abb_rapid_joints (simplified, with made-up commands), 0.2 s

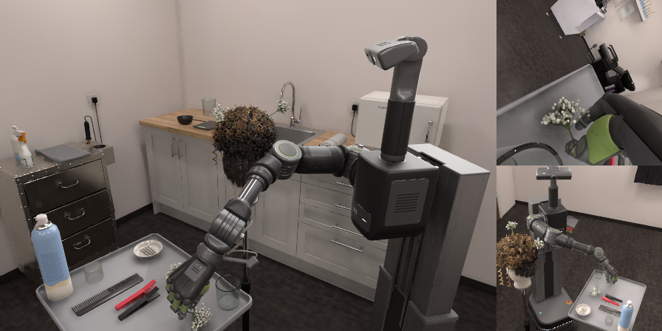R joints 101 -1 65 60 84 42 -160, 612 147 1001, 21 -21 -96, 70 71 0, 11, tips 16 32 113, 18 69 113, 6 50 71, -12 46 64, -26 44 58. Torso joints 845. Camera 575 769 1601, -16 -92 -37, -99 17 0
MoveAbsJ [101.2,-0.6,64.7,59.8,83.6,42.2,-159.9], v10, fine, tool0;
g_MoveTo 10.9;
Set_thumb [16.1,32.4,113.2];
Set_index [18.4,68.7,112.9];
Set_middle [6.2,50.3,71.1];
Set_ring [-12.2,46.3,64.0];
Set_little [-26.1,44.0,58.4];
Set_torso [844.6];

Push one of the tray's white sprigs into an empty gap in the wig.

MoveAbsJ [100.3,-1.1,63.9,59.5,82.7,41.4,-158.9], v60, fine, tool0;
g_MoveTo 4.3;
Set_thumb [16.6,36.3,112.2];
Set_index [18.9,65.7,112.4];
Set_middle [6.2,50.3,70.1];
Set_ring [-12.2,46.3,63.0];
Set_little [-26.1,43.3,57.9];
